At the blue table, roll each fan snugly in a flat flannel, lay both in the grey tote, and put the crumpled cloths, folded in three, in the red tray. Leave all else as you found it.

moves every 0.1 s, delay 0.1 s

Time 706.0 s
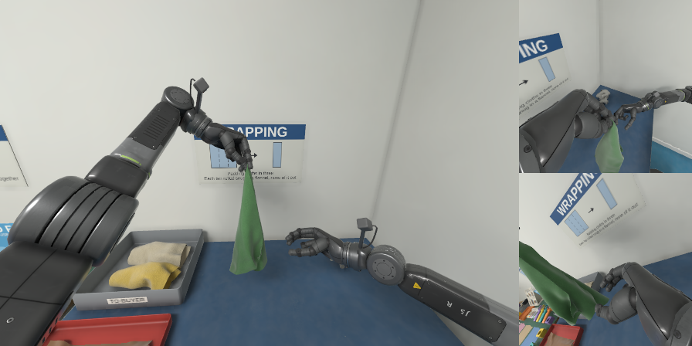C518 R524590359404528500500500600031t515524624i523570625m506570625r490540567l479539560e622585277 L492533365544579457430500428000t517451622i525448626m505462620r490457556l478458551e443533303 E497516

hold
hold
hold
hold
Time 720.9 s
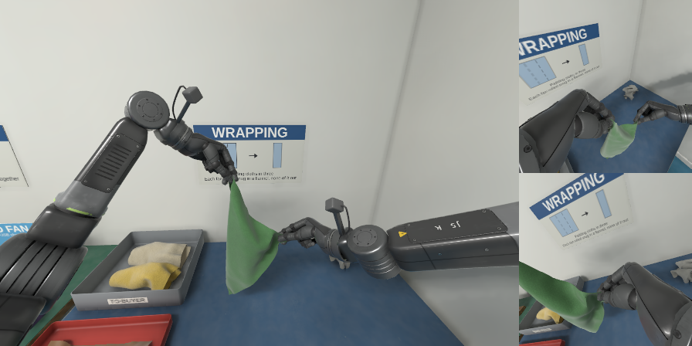C518 R517581356417551521525499597000t518545625i524554627m505544622r490542556l478542551e606520282 L482539359549585481464499407000t517451622i526447626m505463619r490457556l478458551e417556303 E497516

hold
hold
hold
hold
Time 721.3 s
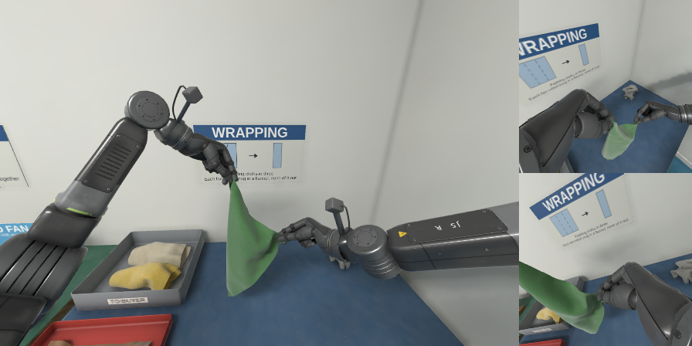C518 R517581356417551521525499597000t518545625i524553627m505544622r490542556l478542551e606520282 L482539359549585481464500407000t517451622i526447626m505463619r490457556l478458551e417556303 E497516

hold
hold
hold
hold
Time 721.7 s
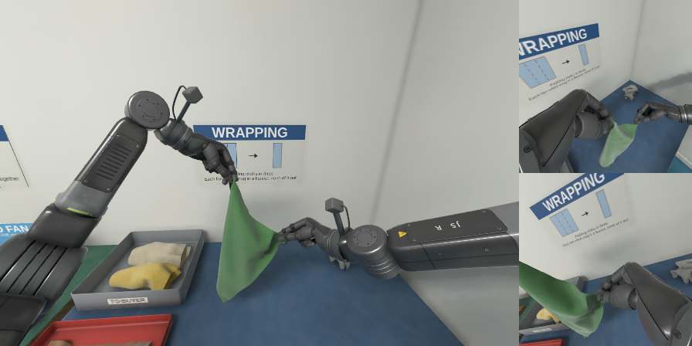C518 R517581356417551521525499597000t518545625i524553627m505544622r490542556l478542551e606520282 L482539359549585481464500407000t517451622i526447626m505463619r490457556l478458551e417556303 E497516

hold
hold
hold
hold
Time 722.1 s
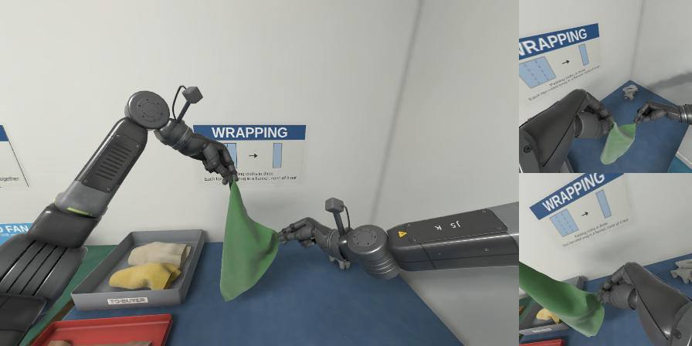C518 R517581356417551521525499597000t518546625i524554627m505543621r490542556l478542551e606520282 L482539359549585481464500407000t517451622i526447626m505463619r490457556l478458551e417556303 E497516

hold
hold
hold
hold
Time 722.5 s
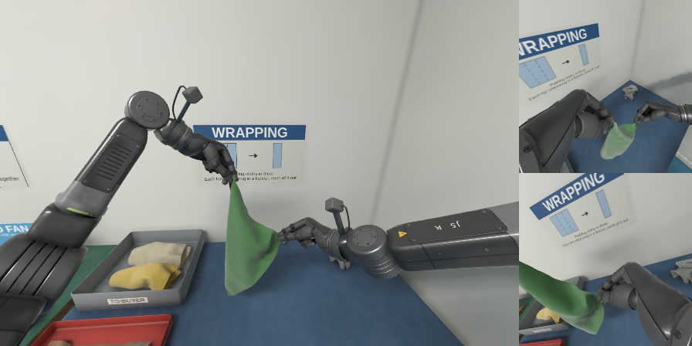C518 R517581356417551521525499597000t518546625i524554627m505543621r490542556l478542551e606520282 L482539359549585481464499407000t517451622i526447626m505463619r490457556l478458551e417556303 E497516

hold
hold
hold
hold
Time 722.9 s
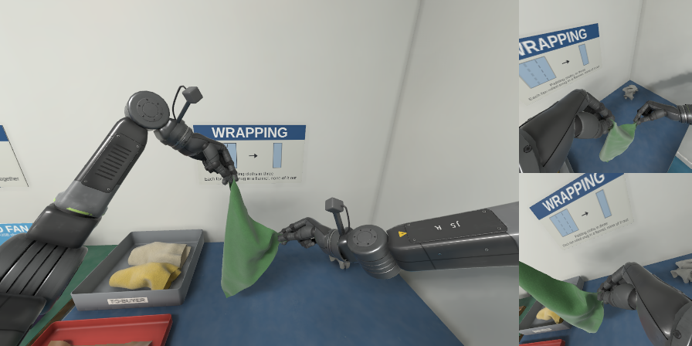C518 R517581356417551521525499597000t518546625i524554627m505543621r490542556l478542551e606520282 L482539359549585481464500407000t517451622i526447626m505463619r490457556l478458551e417556303 E497516

hold
hold
hold
hold
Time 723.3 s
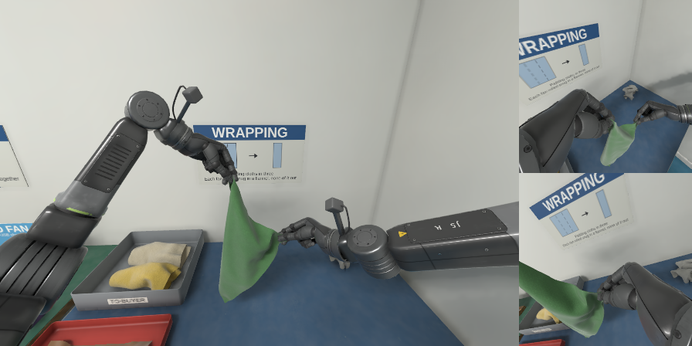C518 R517581356417551521525499597000t518546625i524554627m505543621r490542556l478542551e606520282 L482539359549585481464500407000t517451622i526447626m505463619r490457556l478458551e417556303 E497516

hold
hold
hold
hold
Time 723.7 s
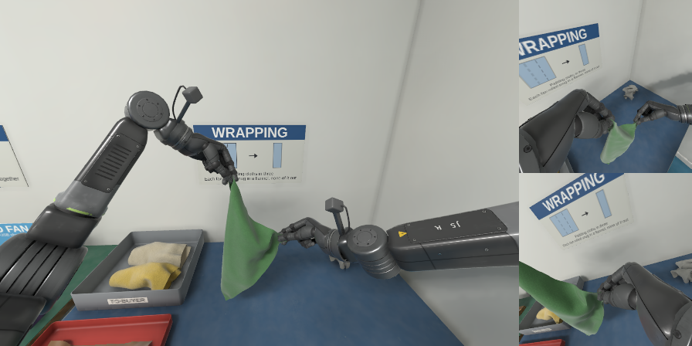C518 R517581356417551521525499597000t518546625i524554627m505543621r490542556l478542551e606520282 L482539359549585481464500407000t517451622i526447626m505463619r490457556l478458551e417556303 E497516

hold
hold
hold
hold
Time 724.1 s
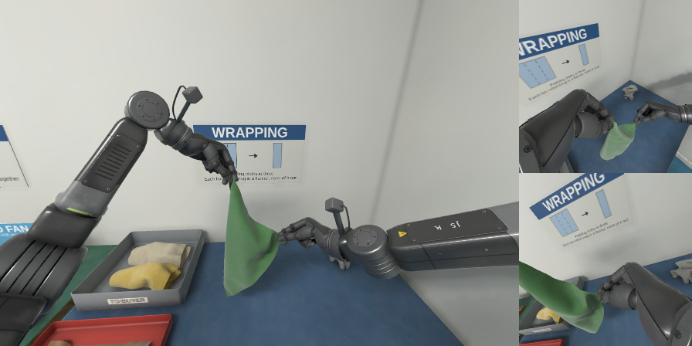C518 R517581356417551521525499597000t518546625i524554627m505543621r490542556l478542551e606520282 L482539359549585481464500407000t517451622i526447626m505463619r490457556l478458551e417556303 E497516

hold
hold
hold
hold
hold
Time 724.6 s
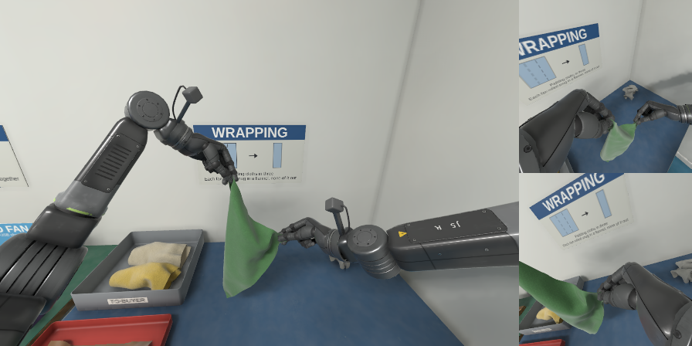C518 R517581356417551521525499597000t518546625i524554627m505543621r490542556l478542551e606520282 L482539359549585481464500407000t517451622i526447626m505463619r490457556l478458551e417556303 E497516

hold
hold
hold
hold
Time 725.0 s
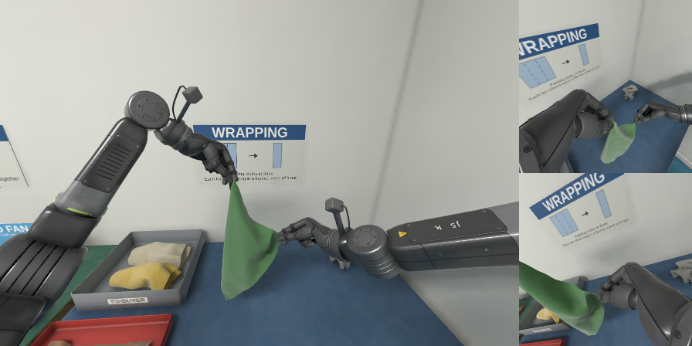C518 R517581356417551521525499597000t518546625i524554627m505543621r490542556l478542551e606520282 L482539359549585481464500407000t517451622i526447626m505463619r490457556l478458551e417556303 E497516

hold
hold
hold
hold
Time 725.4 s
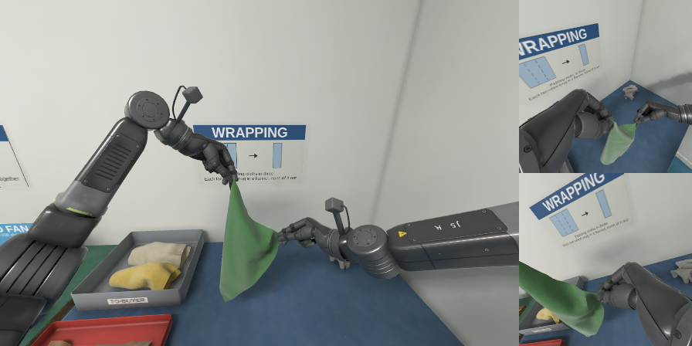C518 R517581356417551521525499597000t518546625i524554627m505543621r490542556l478542551e606520282 L482539359549585481464500407000t517451622i526447626m505463619r490457556l478458551e417556303 E497516

hold
hold
hold
hold
hold
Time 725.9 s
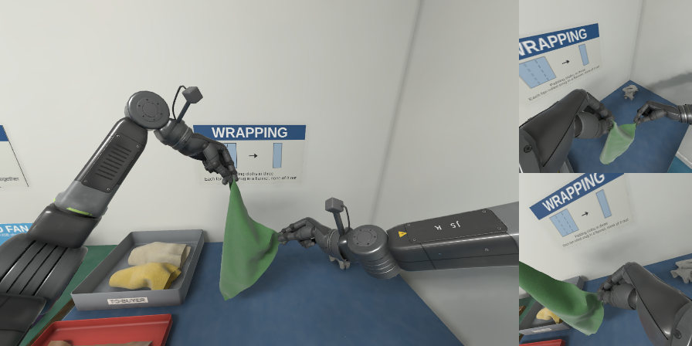C518 R517581356417551521525499597000t518546625i524554627m505543621r490542556l478542551e606520282 L482539359549585481464500407000t517451622i526447626m505463619r490457556l478458551e417556303 E497516

hold
hold
hold
hold
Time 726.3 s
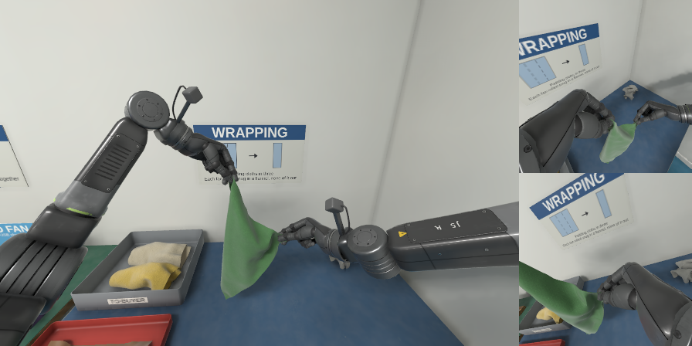C518 R517581356417551521525499597000t518546625i524554627m505543621r490542556l478542551e606520282 L482539359549585481464500407000t517451622i526447626m505463619r490457556l478458551e417556303 E497516

hold
hold
hold
hold
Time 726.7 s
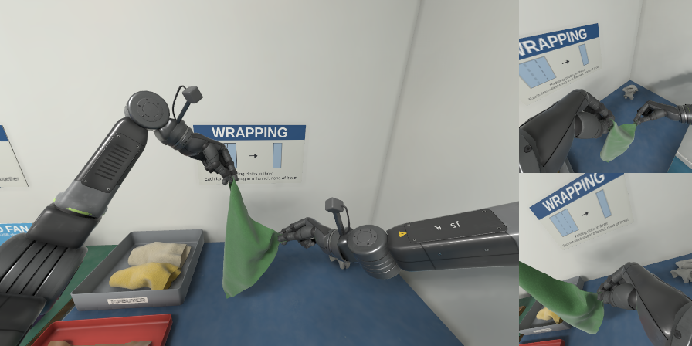C518 R517581356417551521525499597000t518546625i524554627m505543621r490542556l478542551e606520282 L482539359549585481464500407000t517451622i526447626m505463619r490457556l478458551e417556303 E497516

hold
R495491499501496500500 L498500497501498501500
R491483499503492500500e498496497 L496502496501497502500
R489478499504490500500e497493496 L494504495501496503500
R490480498503490500500e497493496 L494505495500496503500
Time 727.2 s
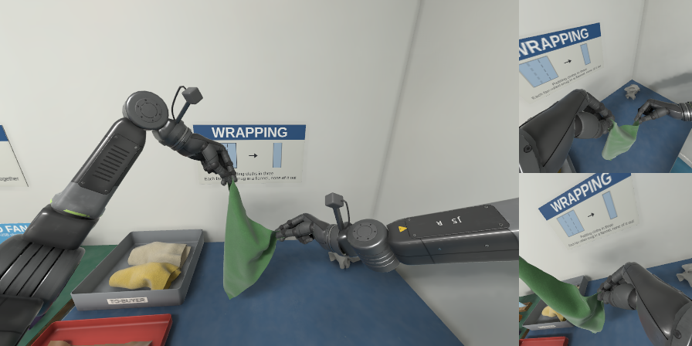C518 R515577356416551517518497598000t518546625i524554627m505543621r490542556l478542551e606519281 L481539358548586483467500406000t517451622i526447626m505463619r490457556l478458551e416556303 E497516

R491481497502490499500 L494504495500496503500
R493482497502491498500 L494504495500496503500
R495484497501492497500 L494504495501496503500
R496485497501492497500 L495504495501496504500
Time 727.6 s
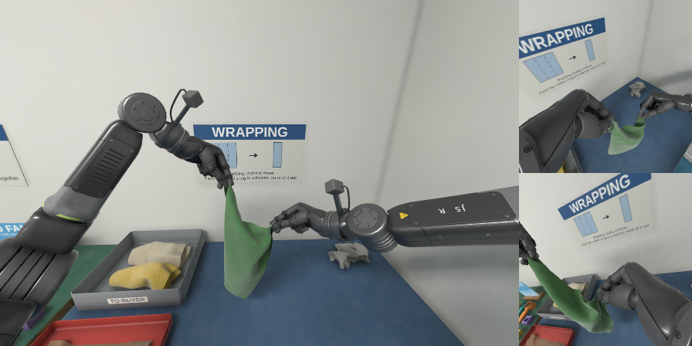C518 R512570355415552508506494600000t518546625i524554627m505543621r490542556l478542551e605516280 L479541357546588485472499404000t517451622i526447626m505463619r490457556l478458551e414557302 E497516

R497486496501492496500 L495505495500496504500
R498486497501493495500 L494504495500496503500
R500488497501494494500 L494504495501497503500
R501489498501494493500 L494504495501497503500
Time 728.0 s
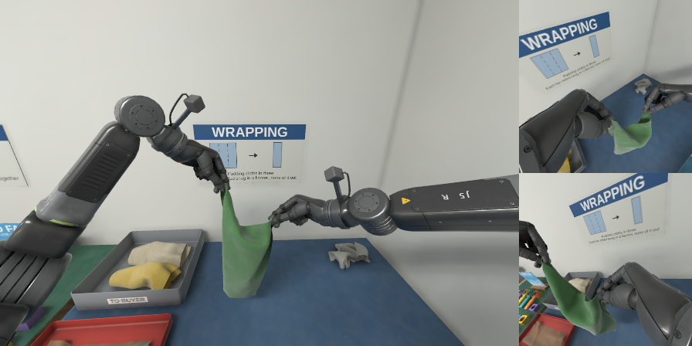C518 R511566354418557500496493600000t518546625i524554627m505542621r490542556l478542551e604514278 L477544356543590488477498403000t517451622i526447626m505463619r490457556l478458551e411558301 E497516

R503490498500495492500e497493496 L495504495501496503500
R505490499500496492500e496492495 L495504495500496503500
R507490499500497492500e495491494 L495504495500496503500
R508491500500497491500e494490494 L495504495500496503500
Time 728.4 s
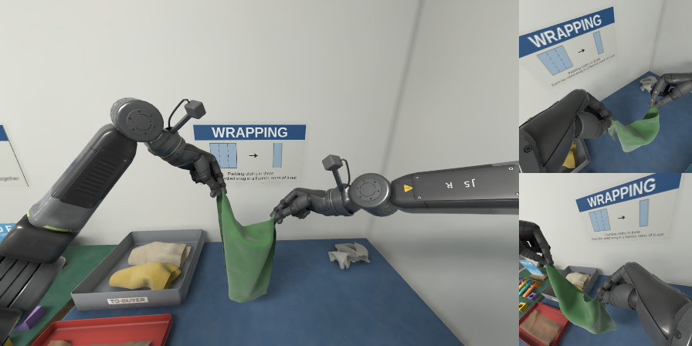C518 R513563353424565496489494599000t518546625i524554627m505542621r490542556l478542551e603511276 L475546355540591491482498402000t517451622i526447626m505463619r490457556l478458551e409558300 E497516

R509491500500498490500e495492495 L495504495501496503500
R510491502500499490500e496493495 L494504495501496503500
R512491502500501490500e496493494 L494504495501497503500
R514491503500502490500e496492494 L494504495500497503500
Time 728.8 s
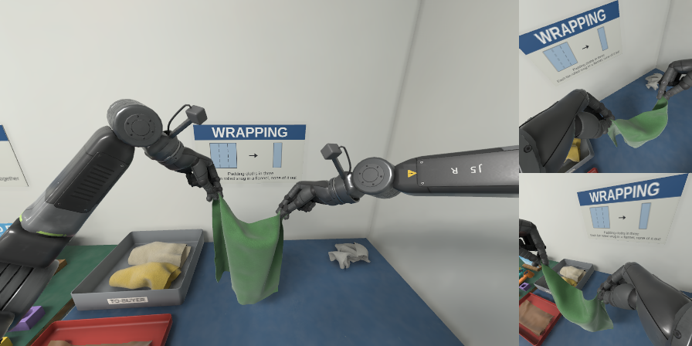C518 R517560354433574494486495599000t518546625i524554627m505542621r490542556l478542551e601508274 L473548353536593494487498401000t517451622i526447626m505464619r490457556l478458551e407559299 E497516

R516490504500503489500e496493494 L495504495500496504500
R517489504500503489500e496493494 L495504495501496504500
R518489505500504489500e496494494 L495504495501496503500
R518489504500504489500e496493494 L495504495501496503500
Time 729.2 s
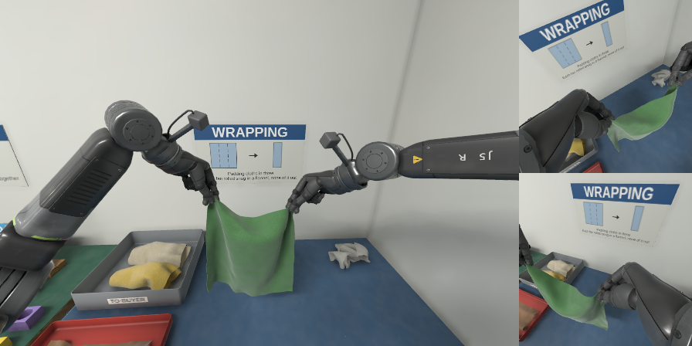C518 R524557356444582496489497599000t518546625i524554627m505542621r490542556l478542551e600505271 L471550352532595496491499400000t517451622i526447626m505464619r490457556l478458551e406559298 E497516

R511493501500503490500e493493496 L495505495500496503500
R502497496500502490500e490491497 L495504495500496503500
R496500493500501489500e488491499 L494505495500497503500
R493500492500500488500e488492500 L494504495501496503500
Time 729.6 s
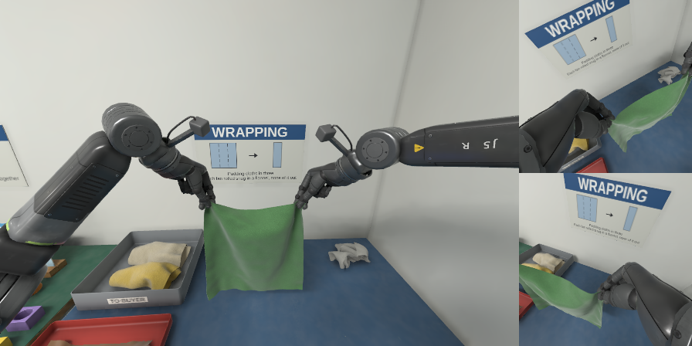C518 R528555357455589498493499600000t518547625i524554627m505542621r490542556l478542551e598502270 L469552351529596498497499400000t517451622i526447626m505464619r490457556l478458551e404559298 E497516

R493500491500500488500m499494496e488493501 L494505495501496503500e493496496
R494500491500500488500e489494501 L495504495501496503500e492493495
R495500492500500489500e489494501 L495503495500496503500e492492494
R495501493500500490500e489495501 L495503495500496503500e493493495
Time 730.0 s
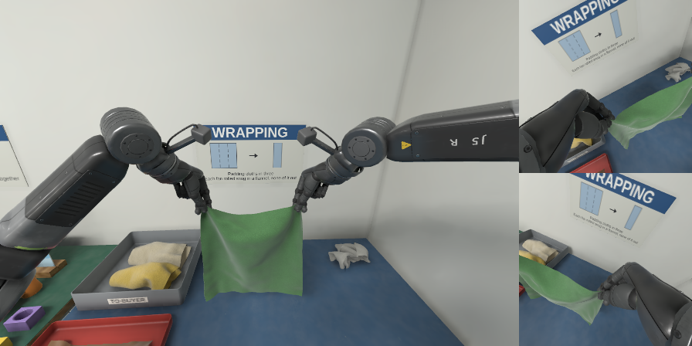C518 R526556354470595498493500600000t518547625i524555627m505539619r490542556l478542551e593499270 L467554349525597500502500400000t517451622i526447626m505464619r490457556l478458551e402559296 E497516

R496500494500500492500e491497502 L495504496500496503500
R497500495500500494500e494498502 L496504496501497503500m499505496
Re498499502 L497502497
hold
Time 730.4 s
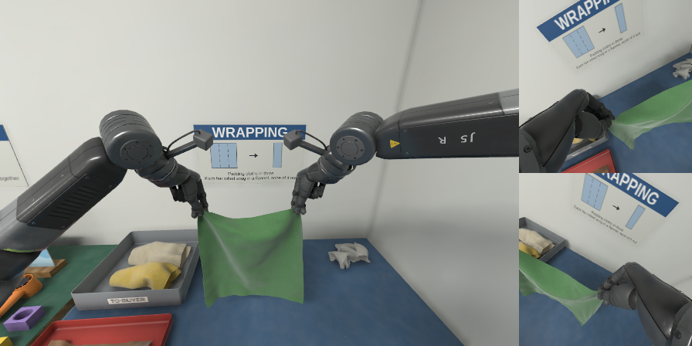C518 R525556352479598498493500600000t518547625i524555627m505539619r490542556l478542551e590498270 L465556348522598502506500400000t517451622i526447626m505464619r490457556l478458551e400557294 E497516

hold
L501499498500500501500
hold
hold
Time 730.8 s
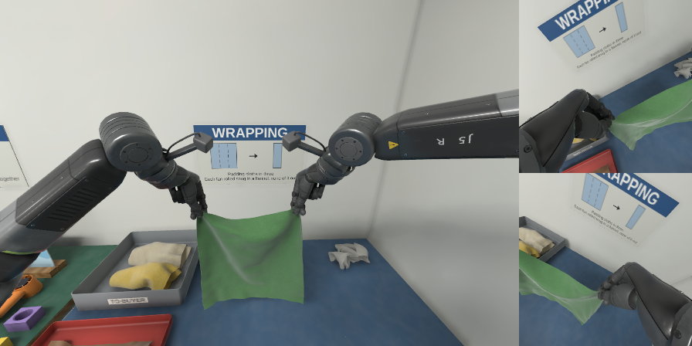C518 R525557352479598498493500600000t518547625i524555627m505539619r490542556l478542551e590498270 L465557348521598502507500400000t517451622i526447626m505464618r490457556l478458551e399557294 E497516

hold
hold
hold
L501499500
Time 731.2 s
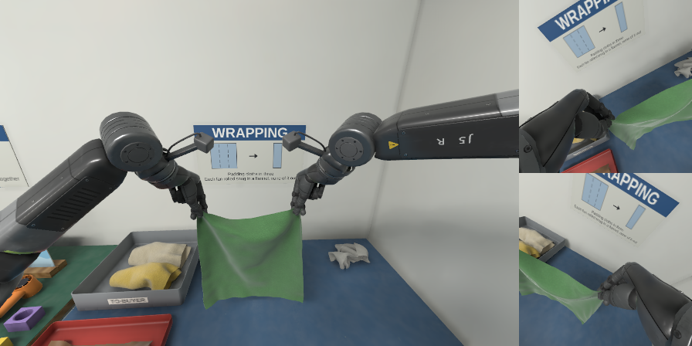C518 R525557352479598498493500600000t518547625i524555627m505539619r490542556l478542551e590498270 L465557348521598502507500400000t517451622i526447626m505464618r490457556l478458551e399557294 E497516

hold
hold
hold
hold
